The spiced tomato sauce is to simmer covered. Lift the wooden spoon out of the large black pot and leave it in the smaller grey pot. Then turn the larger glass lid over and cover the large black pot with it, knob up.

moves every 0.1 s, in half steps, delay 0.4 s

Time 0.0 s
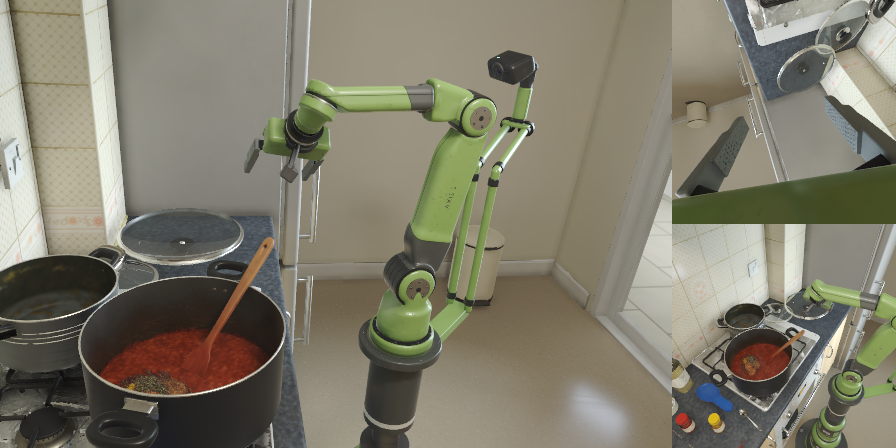C526 R475598511467573560406482470104

hold
R500502497497502500500
R500506494492506500493
R501512490483510501500
R502516486477514501495
R502518483473516502500
R502520480469518501495
R502520480469518501500
R503522479469520501495
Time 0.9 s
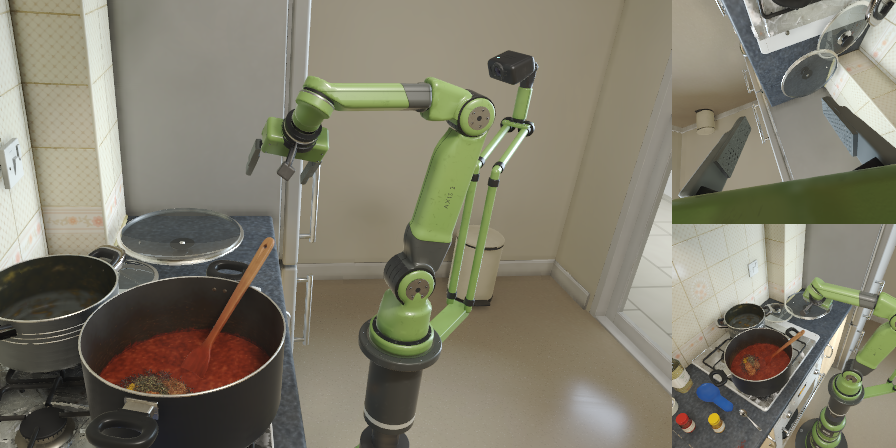C526 R475599510470578555405480476095

R503522479469520501500
R501520479469518501495
R501518479469518501500
R500518476469520501495
R500518476469520501500
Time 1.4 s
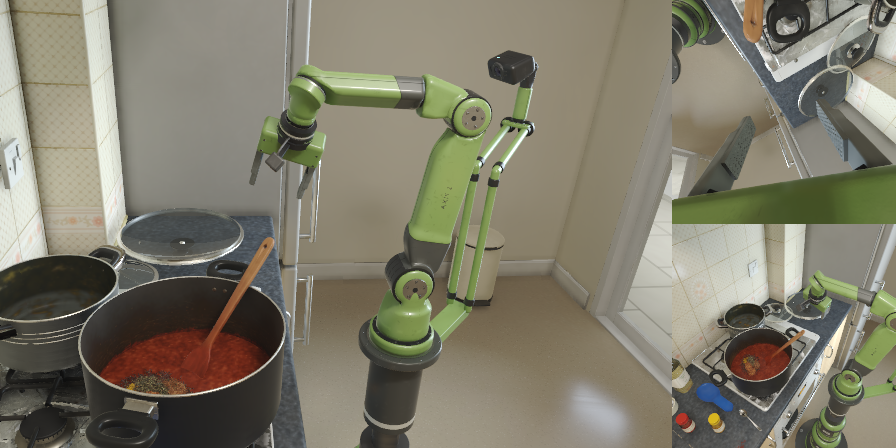C526 R476605505477590537403475499082

R501518479469518501495
R501518479467518500500
R499516477469518501495
R499516477469520501500
R499516477469520501495
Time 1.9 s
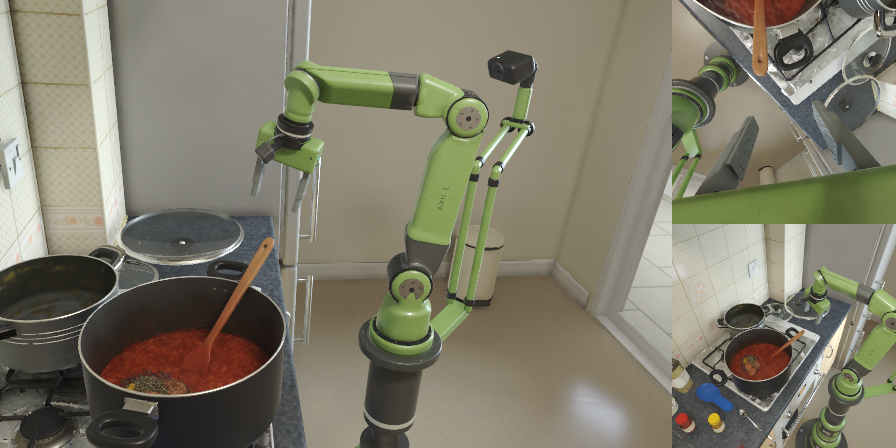C526 R476610499480597514405477523069

R499516477469518501500
R499514477469518501496
R498512479469518501500
R499512480470518503500
R498510485477514501500
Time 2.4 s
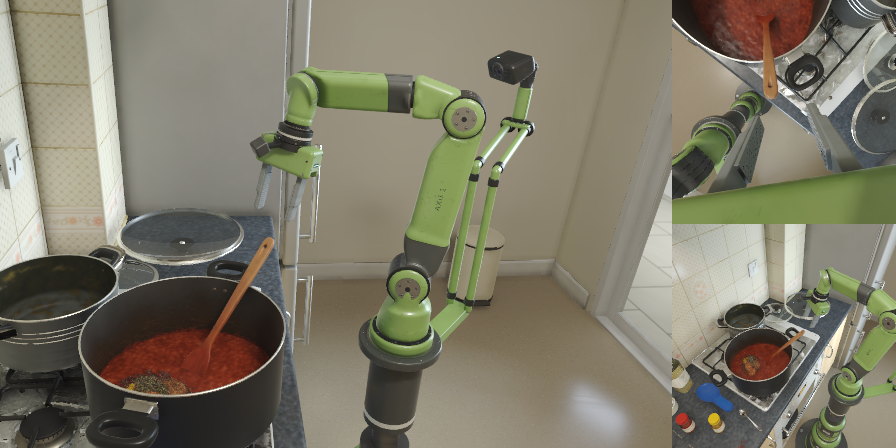C526 R476614493479597489412486545056

R500508489483510501500
R498504493490506499500
R500502497497502500497
hold
R500500500
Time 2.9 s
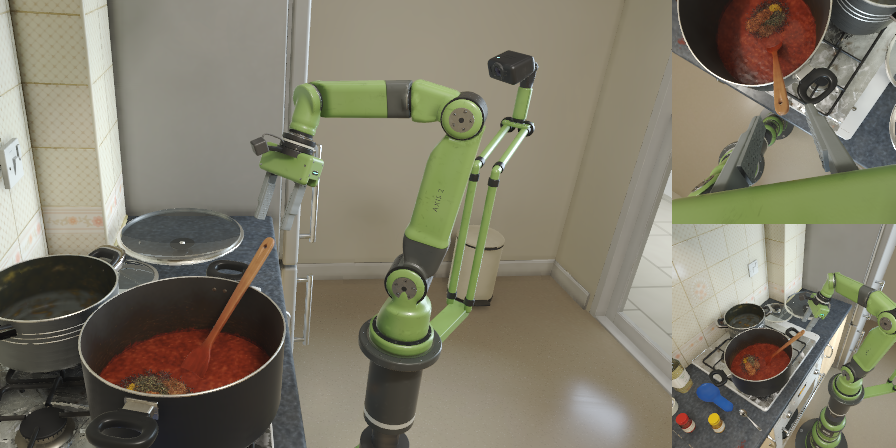C526 R475617488475592469419498559052

R500500500500500500500
hold
hold
R500502500
R497514494
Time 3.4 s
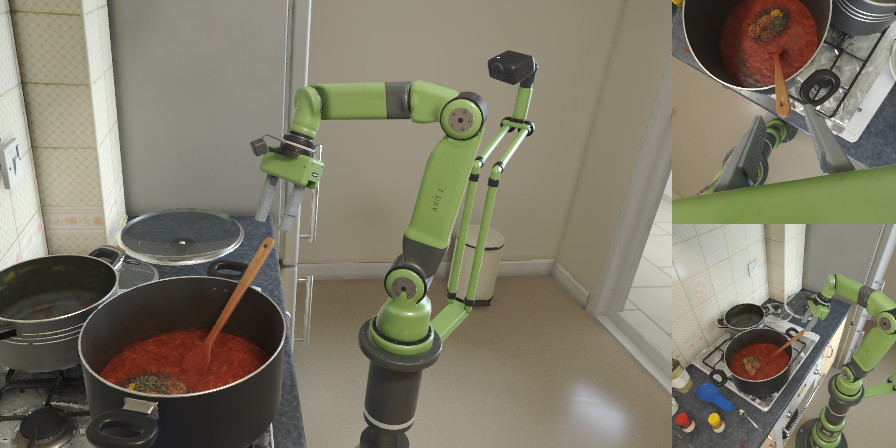C526 R475618487474591467421500561049

R494528489
R491540483500498500500
R491544481500498500497
R489546479
R489546482500498500497
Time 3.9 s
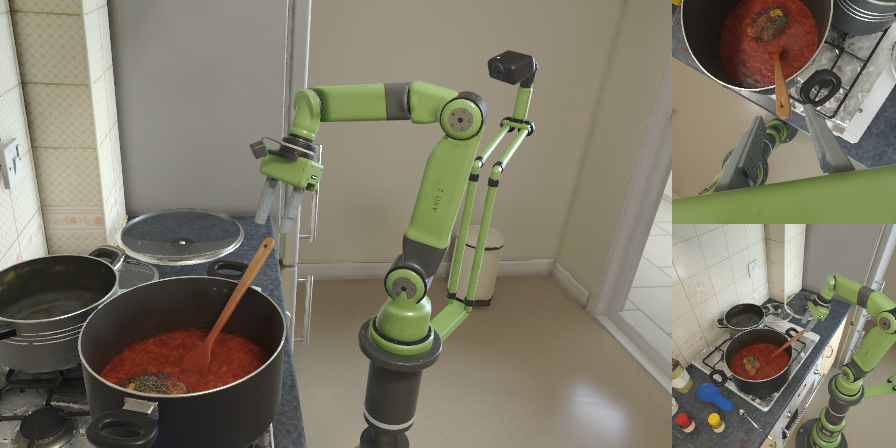C526 R475620486474591467421500561049

R491542483
R492532488
R495518493
hold
hold
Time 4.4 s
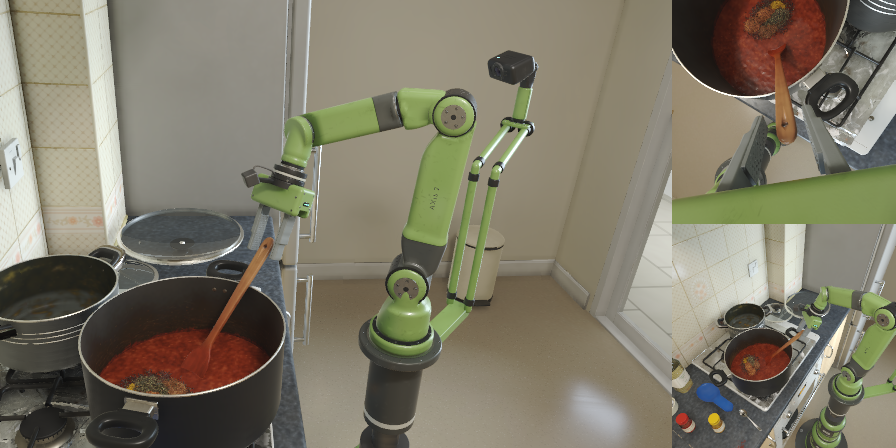C526 R472631482475591466420500559045

R500500500500500500460
R500500500500500500460
R500500500500500500460
R500500500500500500460
R500500500500500500469
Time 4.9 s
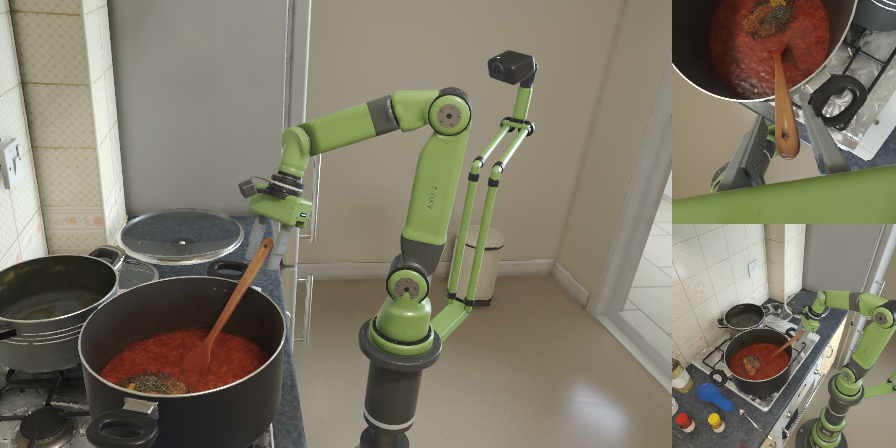C526 R471635480475591466420500559045

hold
hold
hold
hold
hold
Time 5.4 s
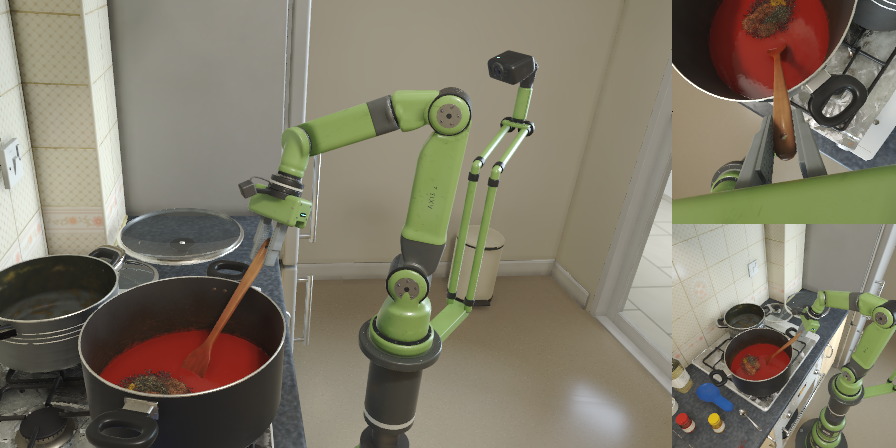C526 R471635480475591466420500559022

R500482500
R500460500
R499438499499500501500
R496422502496502504500
R493408505492504506500
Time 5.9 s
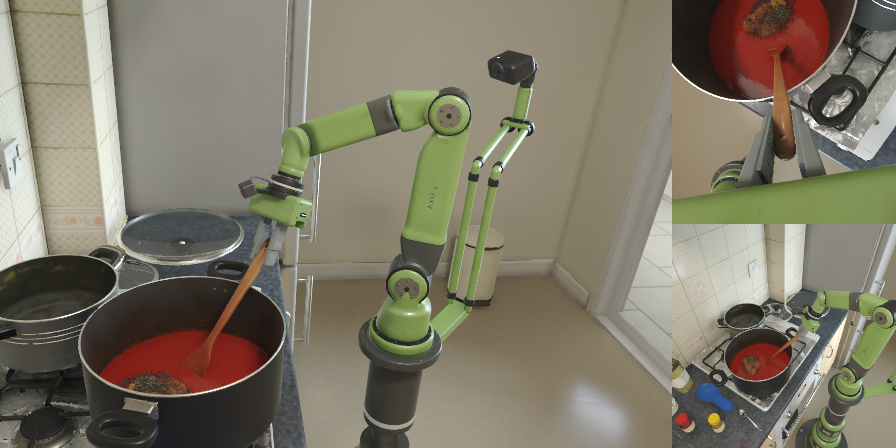C526 R471634480475591466420500559021

R490400505489506509500
R487398505488506510500
R486404506488506510500
R489426506490506507500
R492452503493504505500
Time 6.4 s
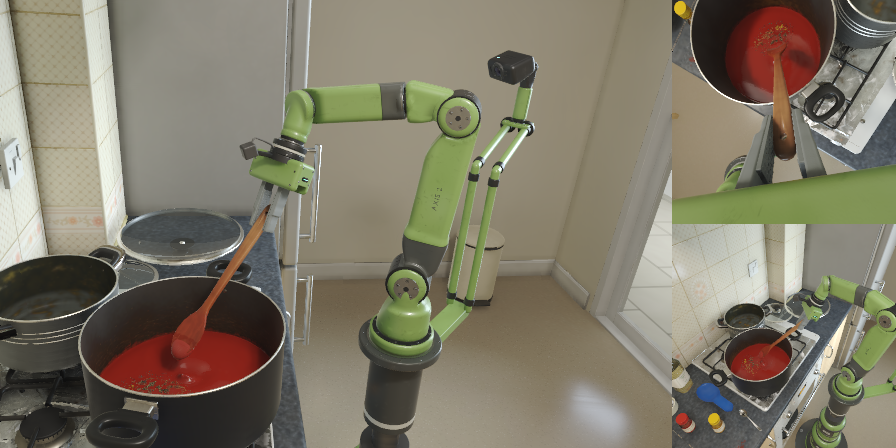C526 R470615481472589463421500561022

R496476502
hold
hold
hold
hold
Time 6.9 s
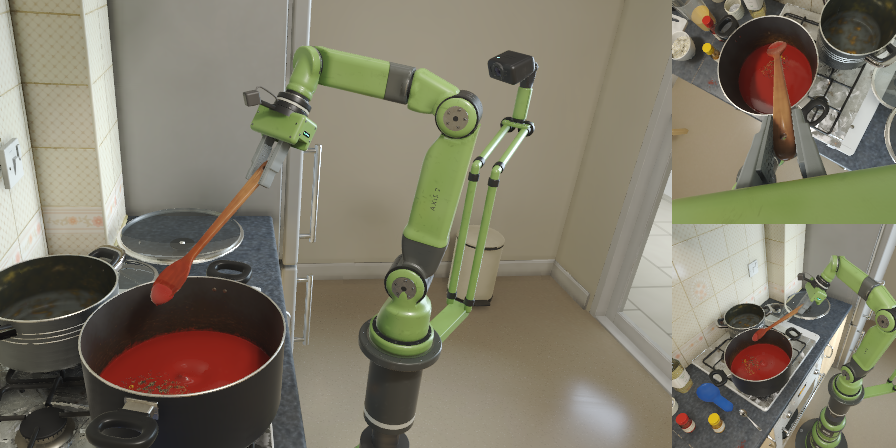C526 R468596482465584458423500564022

R500500500499500501500
hold
hold
hold
hold
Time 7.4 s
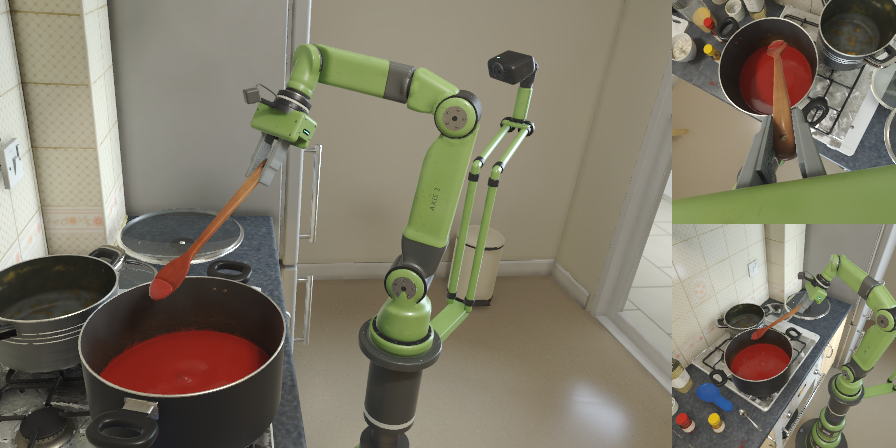C526 R468595482465583458423500564022

hold
hold
hold
hold
hold
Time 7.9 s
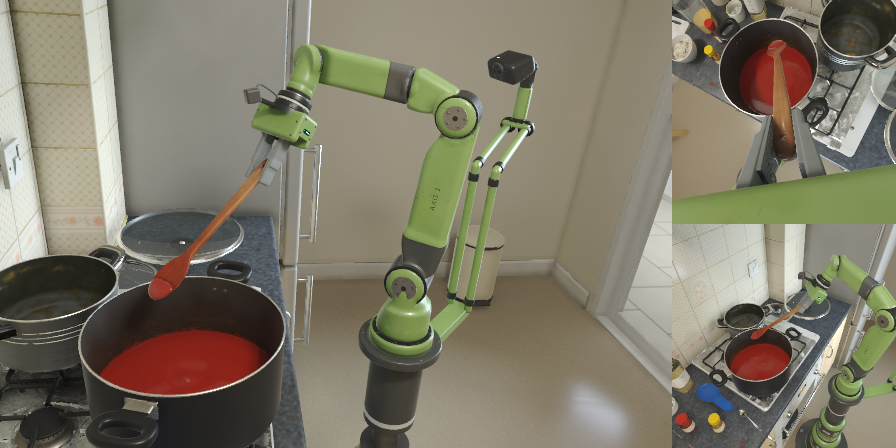C526 R468595482464583457423500564021

hold
hold
hold
hold
hold
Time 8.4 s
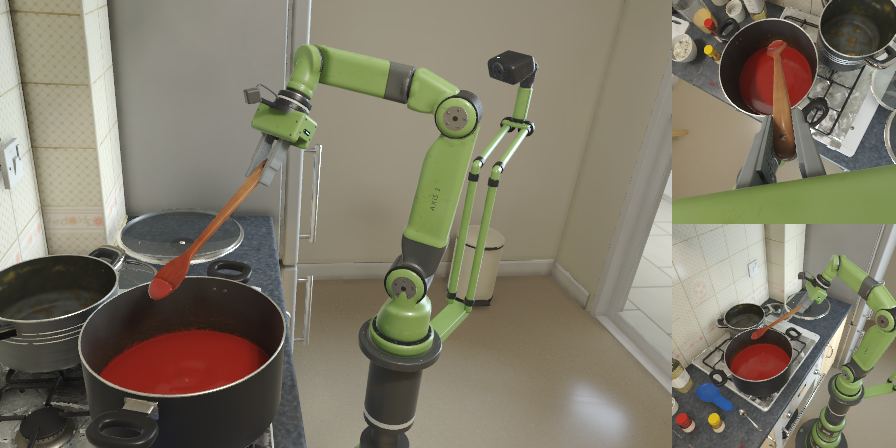C526 R468595482464583457423500564021

hold
hold
hold
hold
hold
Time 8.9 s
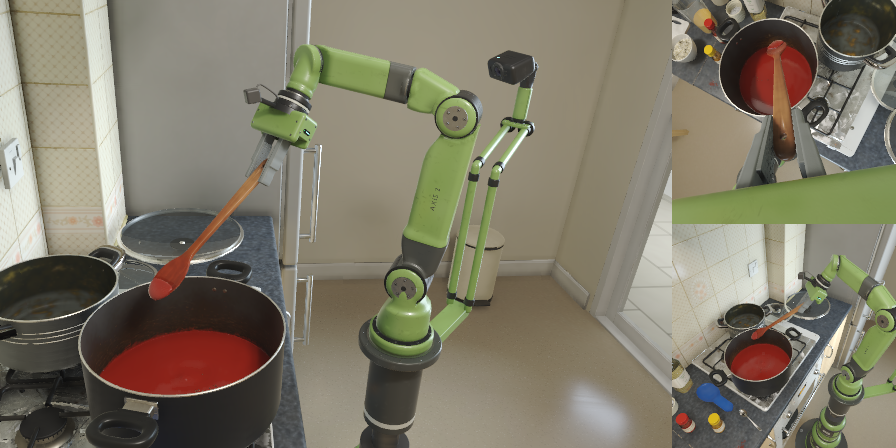C526 R468595482464583457423500564021

hold
hold
hold
hold
hold
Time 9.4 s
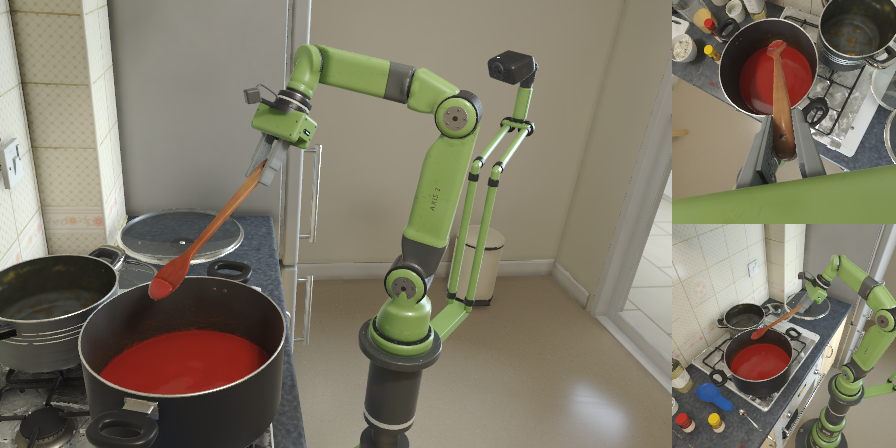C526 R468595482464583457423500564021

hold
hold
hold
hold
hold
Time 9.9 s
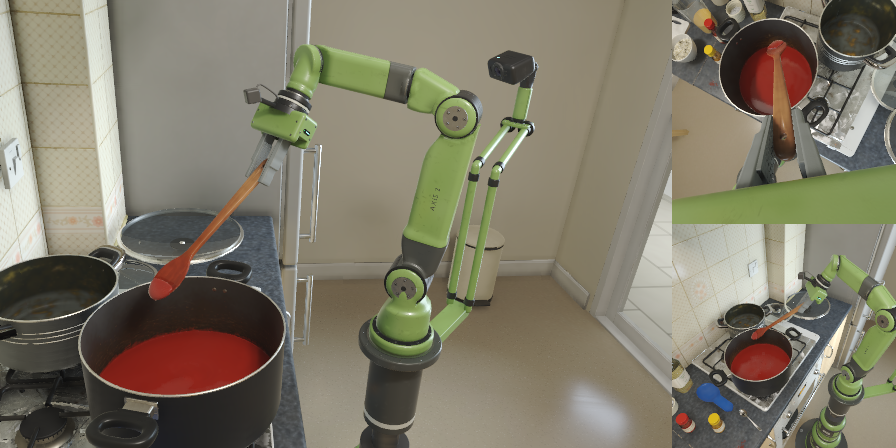C526 R468595482464583457423500564021

hold
hold
hold
hold
hold
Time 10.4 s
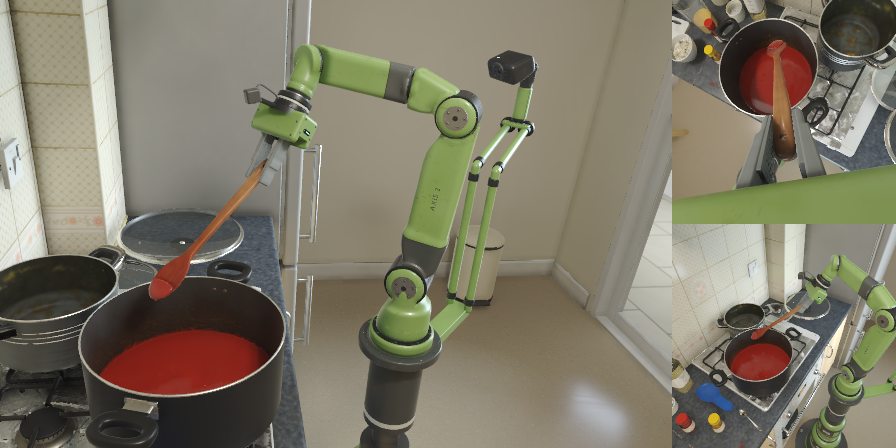C526 R468595482464583457423500564021

R482502505500504500500
R462506511500506500500
R437512521499508501500
R418516530497512503500
R405518535497514503500
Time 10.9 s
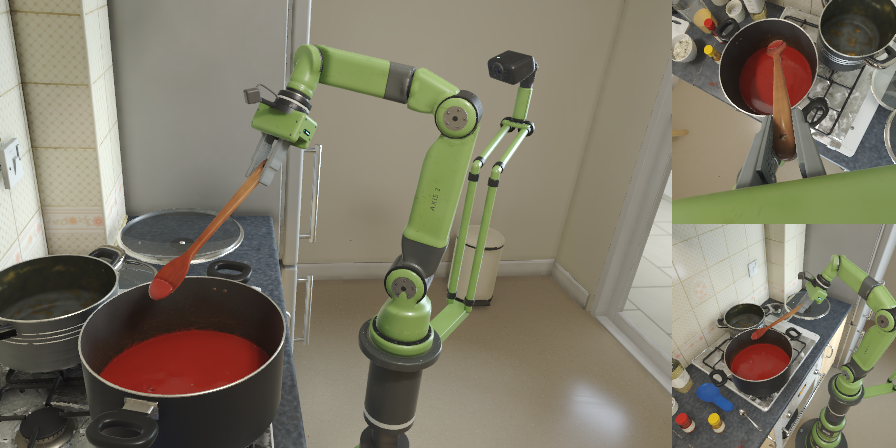C526 R468595482464583457424500565021

R399518535499514501500
R397518535500514503500
R398520536500514503500
R398522536499514504500
R398528534497514503500
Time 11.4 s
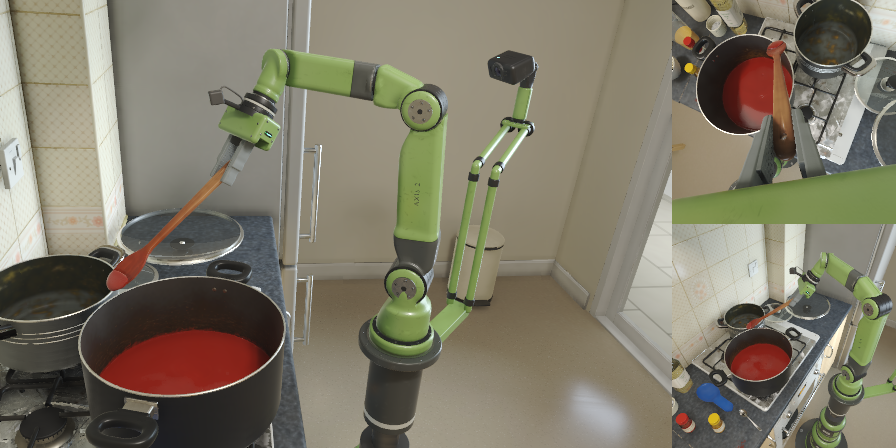C526 R448599489460582460430501572021

R409540528497512503500
R424556517500510503500
R441570508
R459578497499504501500
R473584491
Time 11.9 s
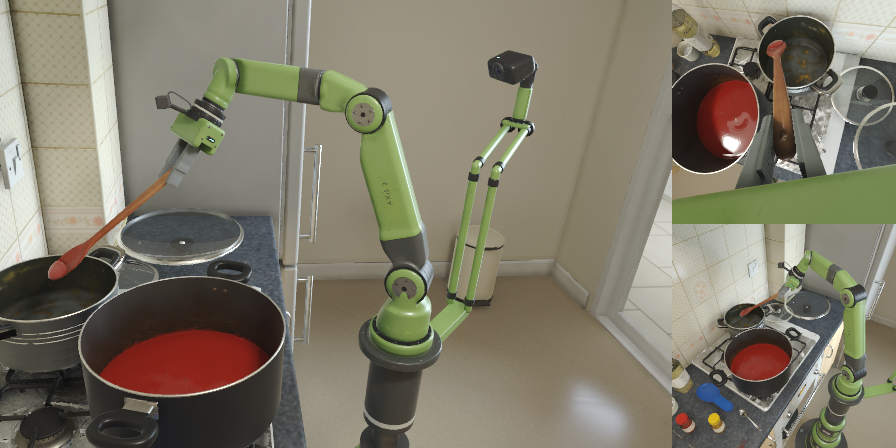C526 R422606498454582465439501580022

R480584489
R487578491
R491566492
R494552495
R497538497
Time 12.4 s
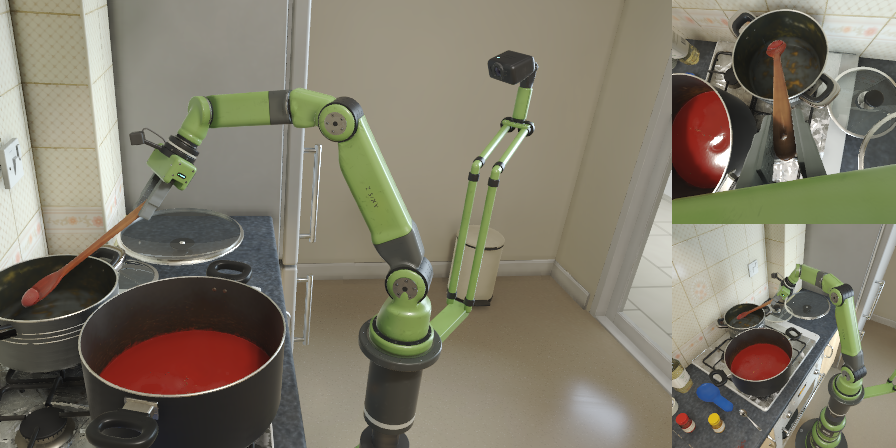C526 R409625498452581466443501582022

R500532500
R500528500
R500516500
hold
R500500500
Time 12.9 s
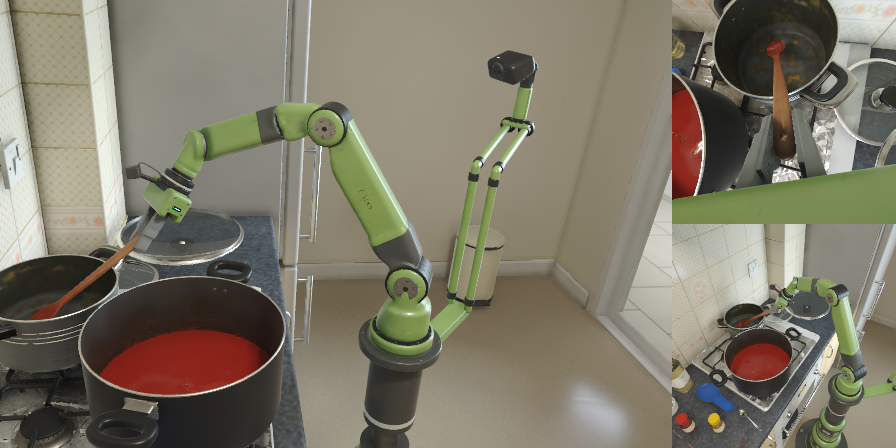C526 R407640497452581466443501582022

hold
hold
R500500500500500500528
hold
hold
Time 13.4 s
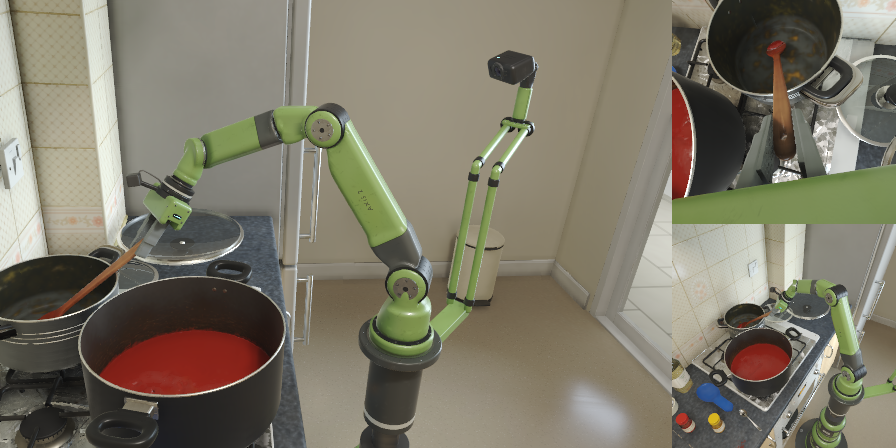C526 R407643497452581466443500582022

hold
hold
hold
hold
hold
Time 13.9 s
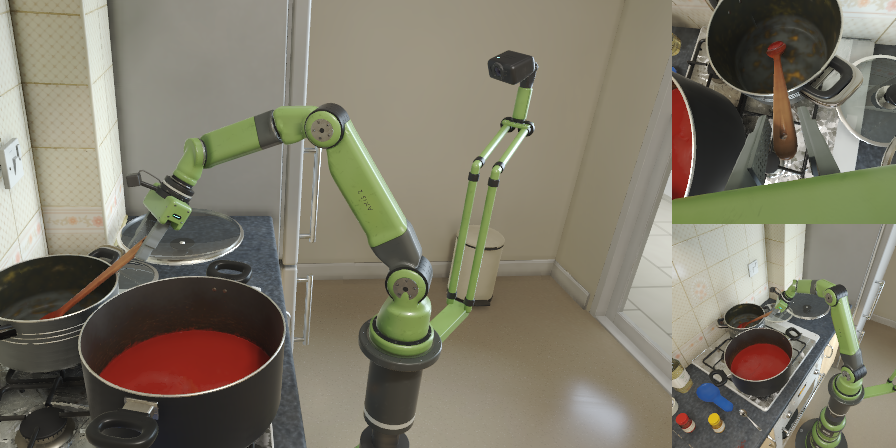C526 R407643497452581466443500582042

R509484505
R520468513
R531450523
R542442531503500500500
R557450545511500500500
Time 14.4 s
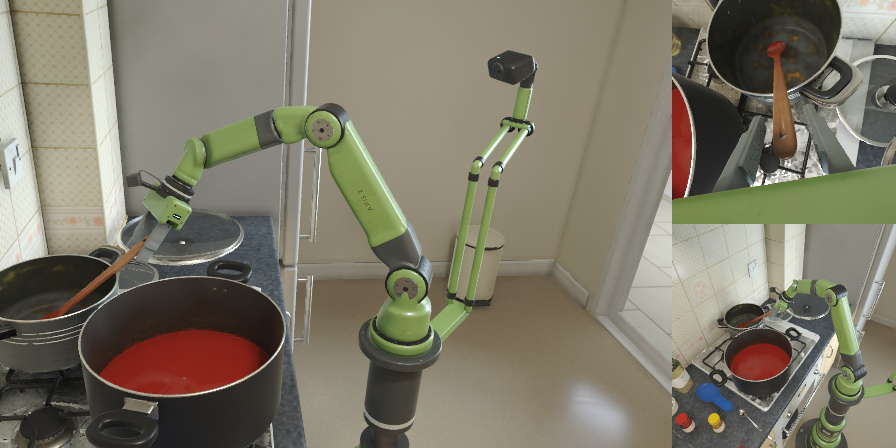C526 R407643497452581466443501582050

R569472555520500499500
R570500565528500502500
R565524574534498502500
R550546579537498501500
R534558578537500501500
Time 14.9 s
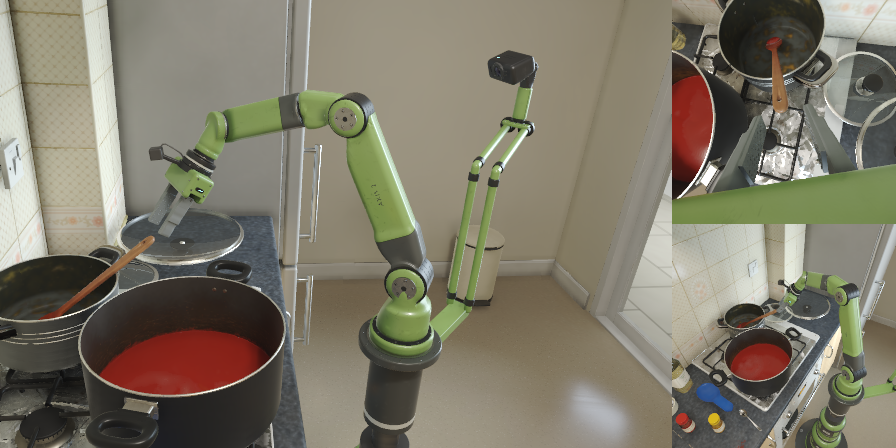C526 R419631506452583471443496582050

R526562578540500501500
R523562578540500501500
R523562578537498501500
R524562580537498501500
R526562584538498503500
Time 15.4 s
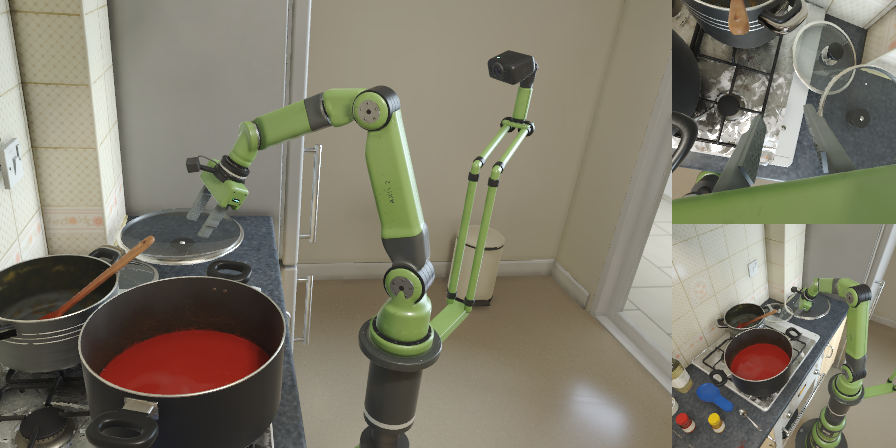C526 R432640525450587497443470576050

R526562584538498503500
R529560584537496504500
R527552577534496504500
R522540561526496505500
R517528543517498502500
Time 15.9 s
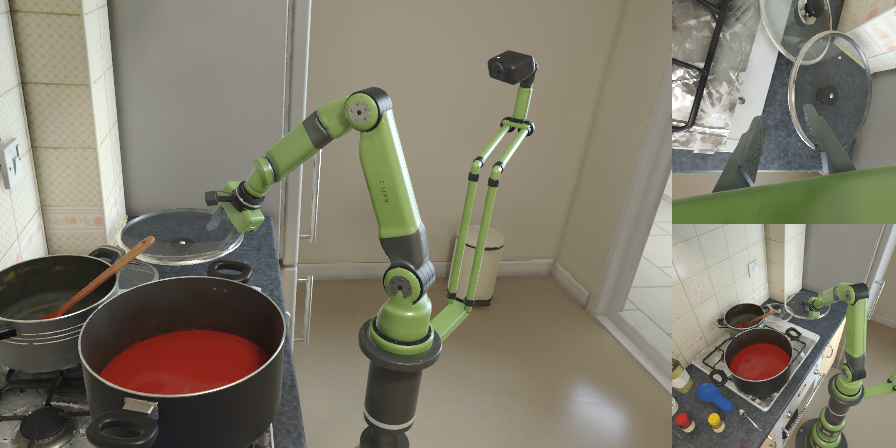C526 R438656546448582525442445560050

R509514522
R503504508503500500500
hold
hold
hold
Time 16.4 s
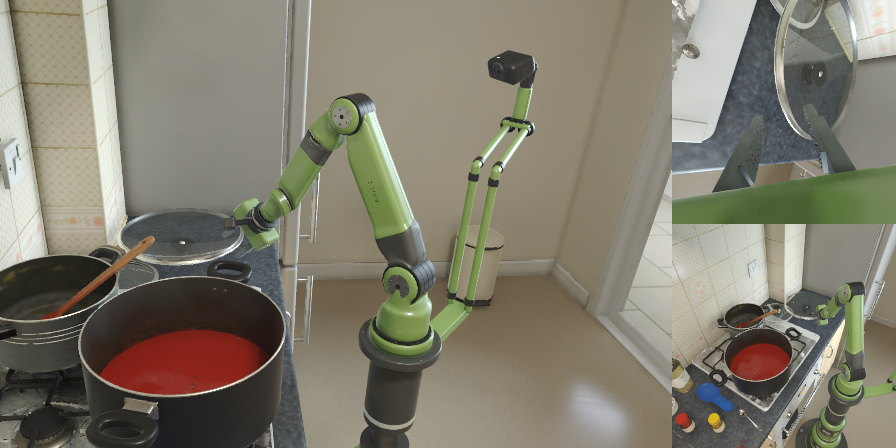C526 R444668562445572541442431544050

hold
hold
hold
hold
hold
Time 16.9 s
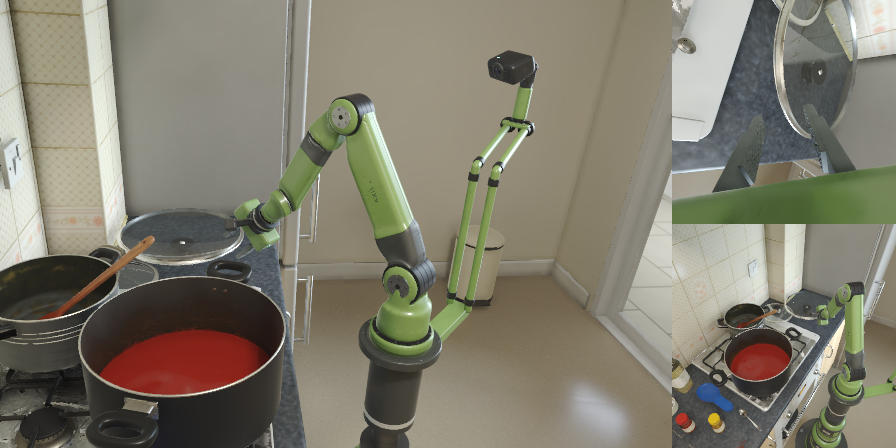C526 R444668562445572542443431544050

hold
hold
hold
hold
hold
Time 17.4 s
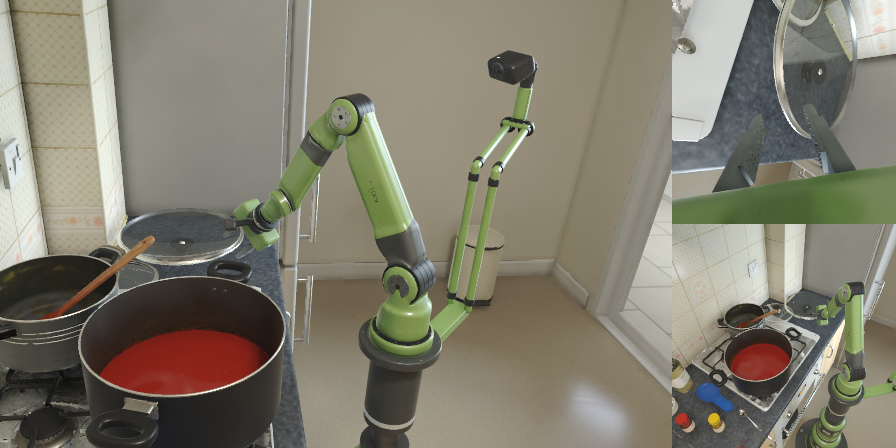C526 R444668562445572542443431544050

hold
hold
hold
hold
hold
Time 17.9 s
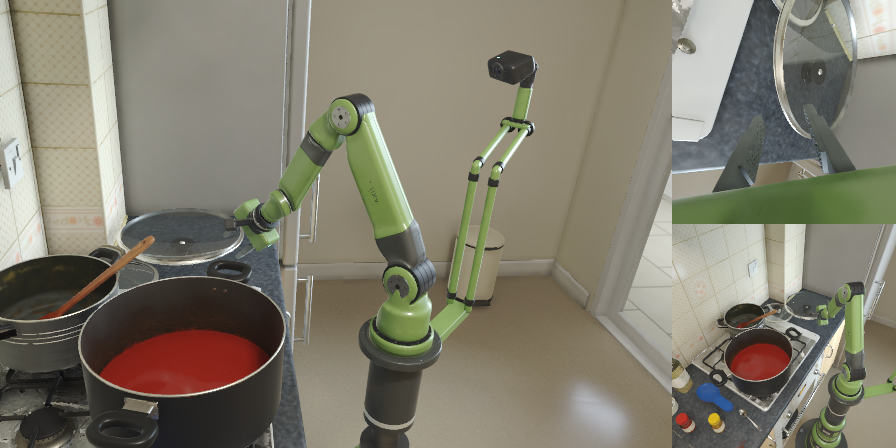C526 R444668562445572542443431544050

hold
hold
hold
hold
hold
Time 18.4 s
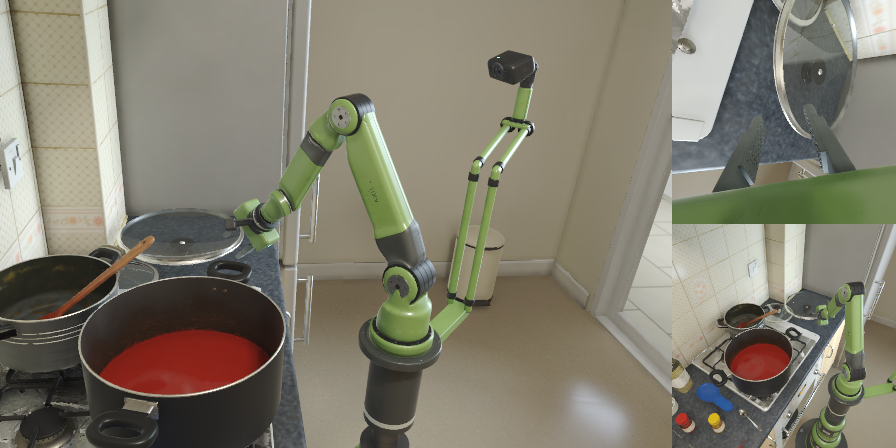C526 R444668562445572542443431544050

hold
hold
hold
hold
hold
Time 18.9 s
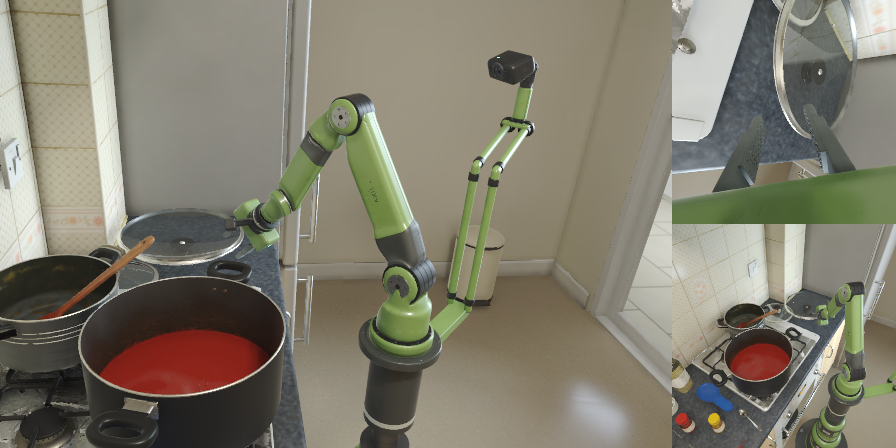C526 R444668562445572542443431544050

hold
hold
hold
hold
hold
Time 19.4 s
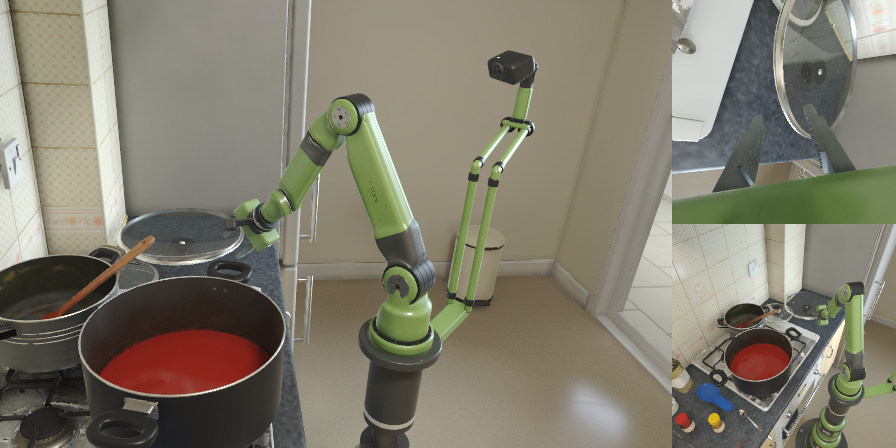C526 R444668562445572542443431544050

hold
hold
hold
hold
hold
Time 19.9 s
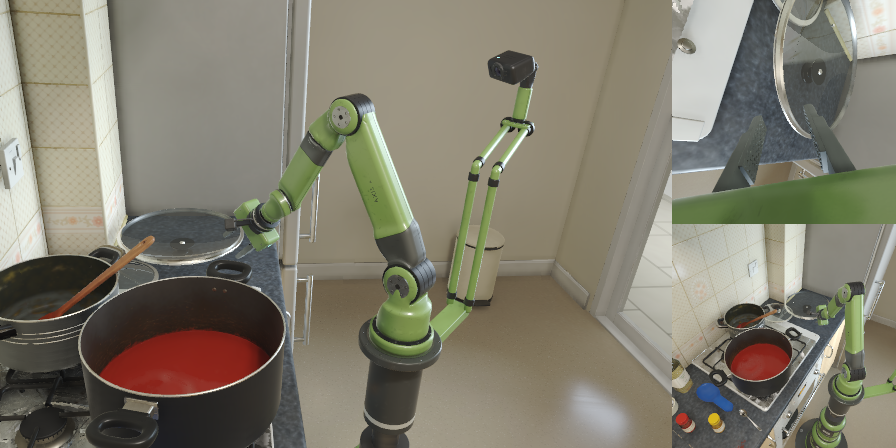C526 R444668562445572542443431544050

hold
hold
hold
hold
hold
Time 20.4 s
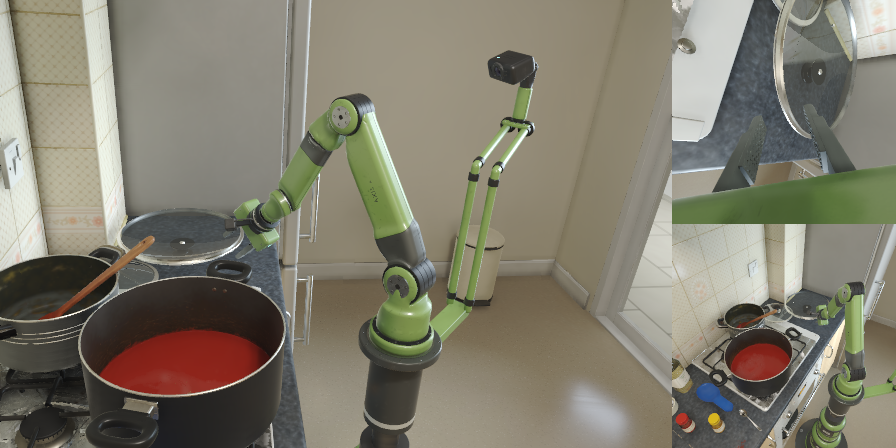C526 R444668562445572542443431544050

hold
hold
hold
hold
hold
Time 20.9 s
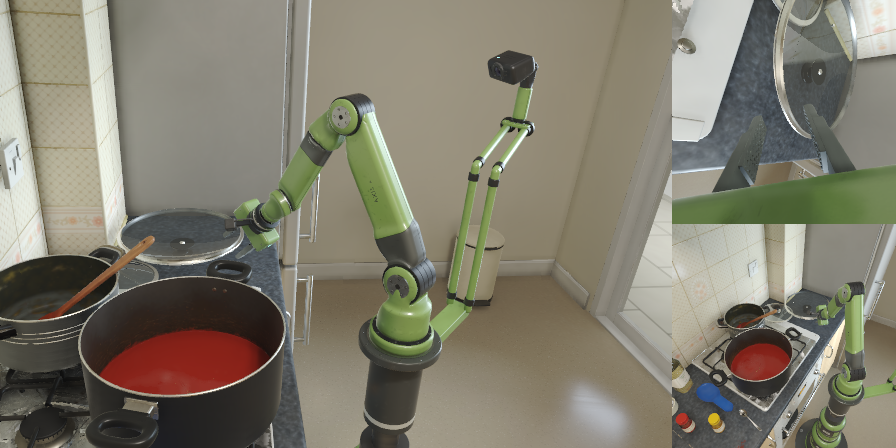C526 R444668562445572542443431544050

hold
hold
hold
hold
R490514507504500504500
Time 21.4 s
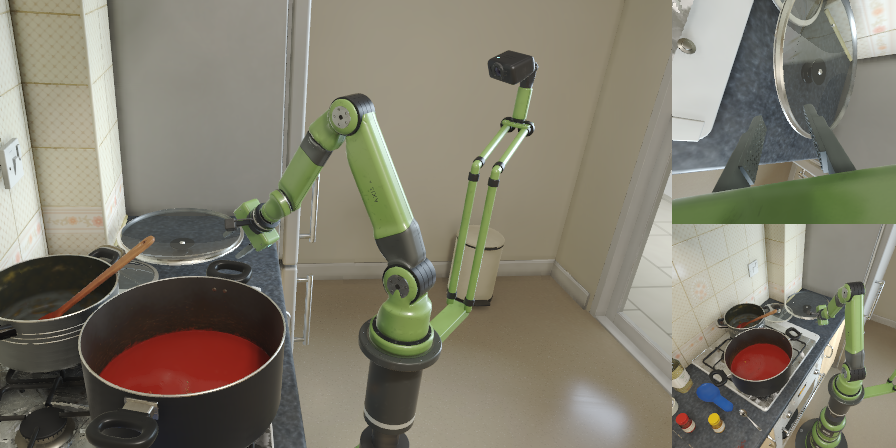C526 R444668562445572542443431544050

R479528516507500510500
R471538522509500514500
R467536527512500517495
R468530525513500518500
R471524522513500518493
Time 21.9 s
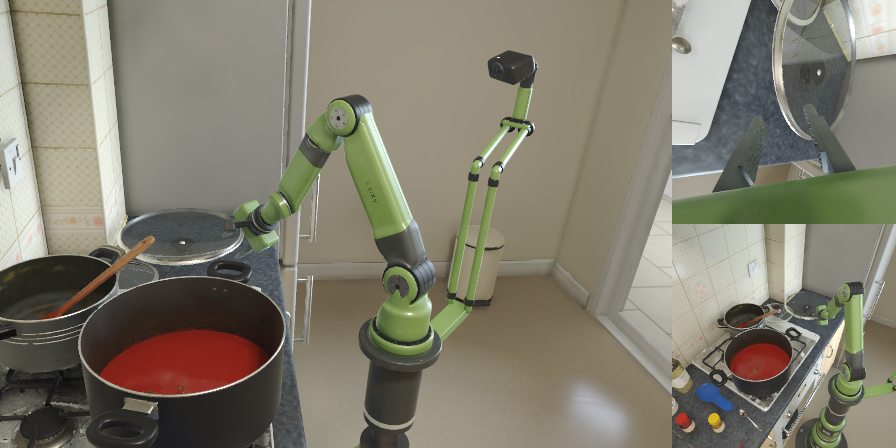C526 R443669563444570543444429542050

R474516519513500518500
R477512516515500516500
R479508516513500515500
R482504513509500514496
R485502513509500514500
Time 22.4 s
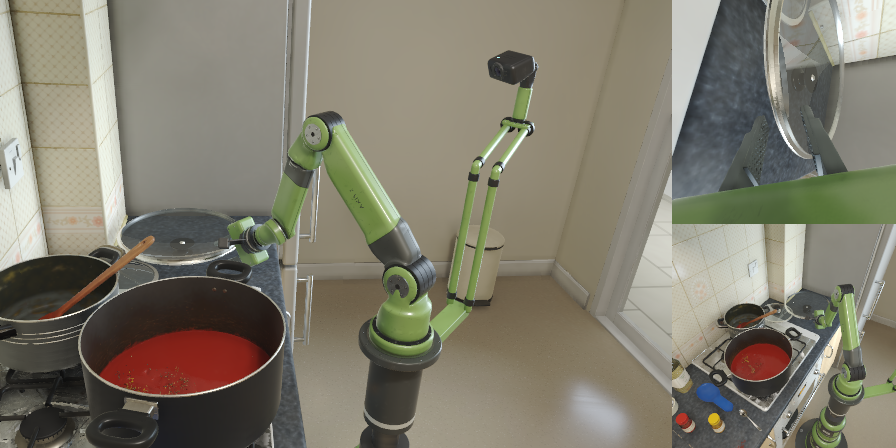C526 R435677570434556550456417534042

R485500510510500512500
R488500510509500511500
R488500508507500510500
R493500505505500507500
R497500500503500503497
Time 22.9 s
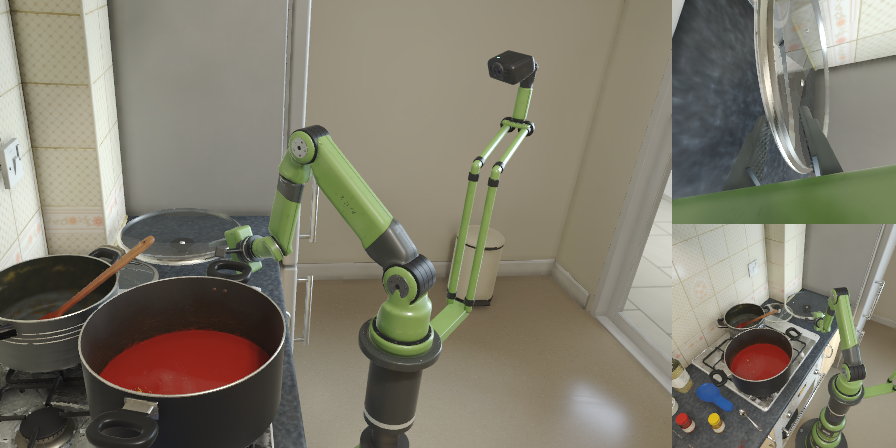C526 R430679573427541555467409525038

R500500500500500500500
R500502500499500499463
hold
hold
hold
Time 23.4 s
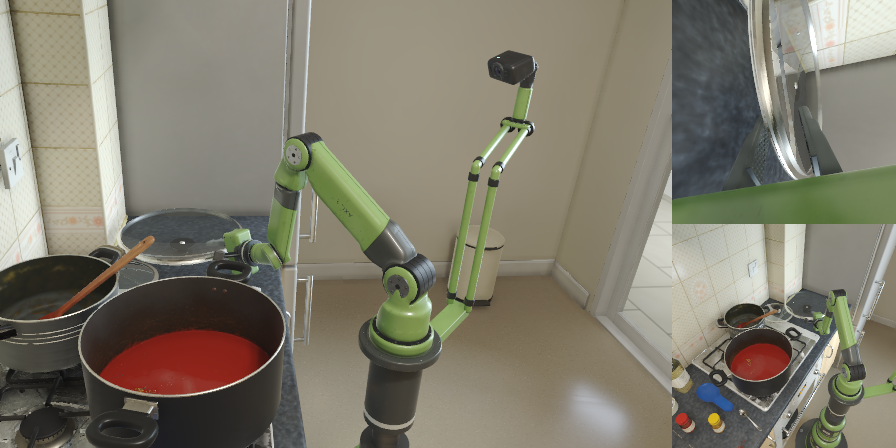C526 R428679575425534557473406520035

hold
R500500500500500500500
hold
hold
R500482500
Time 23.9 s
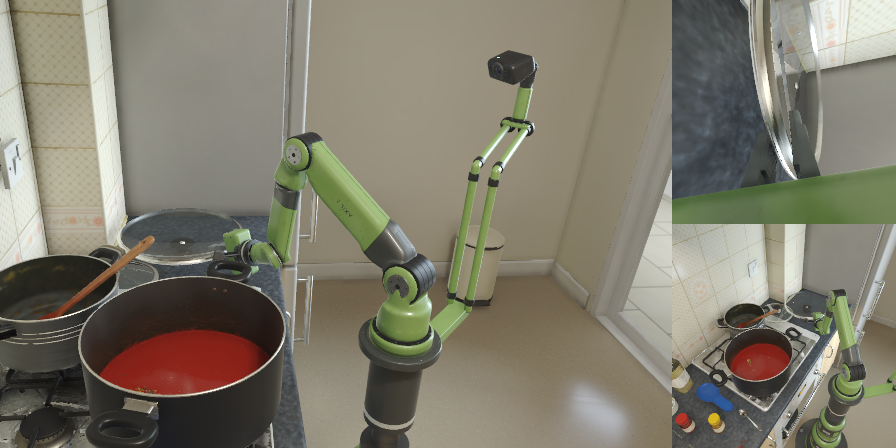C526 R428679575425534557472406521015

R501462501
R503446500
R503440497499500499500
R500424500501500501500
R497410500505500507500
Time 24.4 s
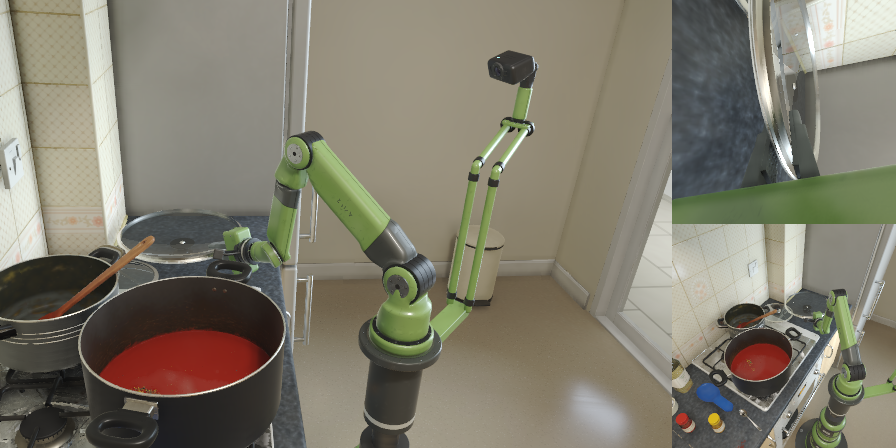C526 R427676575425534557473406520015

R504408498503500506500
R507404495500500503500
R507406495501500501500
R507410495501502501500
R504424496502500504500
